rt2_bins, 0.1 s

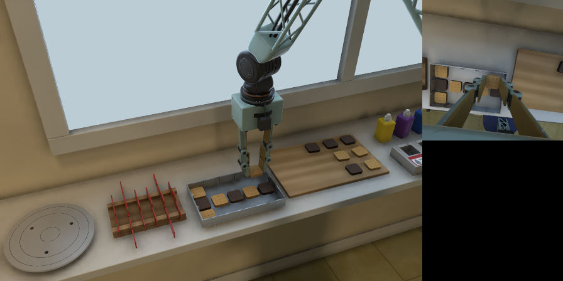R 711 227 71, 0 -2 -100, -1 -100 2, 41. Camera -145 655 873, 76 -26 -60, -33 -94 -1

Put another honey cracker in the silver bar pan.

0 128 128 127 128 128 128 199
